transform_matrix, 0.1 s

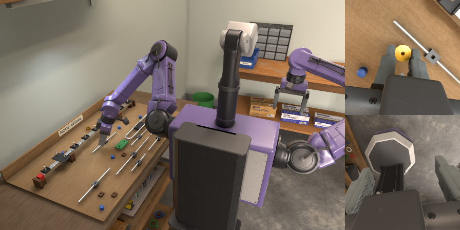R 380 -189 300, 0 0 -100, 0 -100 0, 94. L 130 602 69, -17 30 -94, 87 49 0, 23. Base. Camera -698 -145 859, 78 35 -52, 40 -92 -1
right matrix: 1.000 0.001 0.001 0.380 0.001 -1.000 0.001 -0.189 0.001 -0.001 -1.000 0.300; gripper: 0.094
left matrix: -0.464 0.870 -0.167 0.130 0.816 0.494 0.300 0.602 0.344 0.003 -0.939 0.069; gripper: 0.023
base: 0.000 0.000 0.000

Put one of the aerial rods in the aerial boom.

right matrix: 1.000 0.001 0.001 0.380 0.001 -1.000 0.002 -0.189 0.001 -0.002 -1.000 0.300
left matrix: -0.606 0.765 -0.219 0.130 0.718 0.644 0.263 0.578 0.343 0.002 -0.939 0.069; gripper: 0.000
